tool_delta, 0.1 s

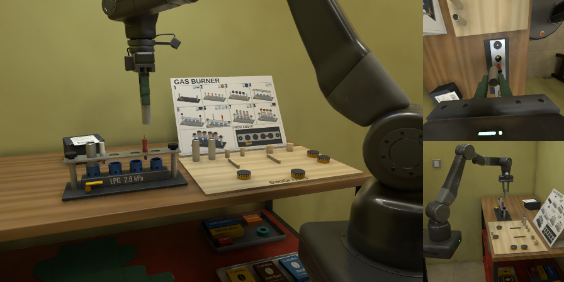R -177 98 853, 0 100 0, 30 0 -95, 23. Base. Camera 325, 0 24 97, 100 1 0

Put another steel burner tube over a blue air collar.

R453512496500500500477 B500500500
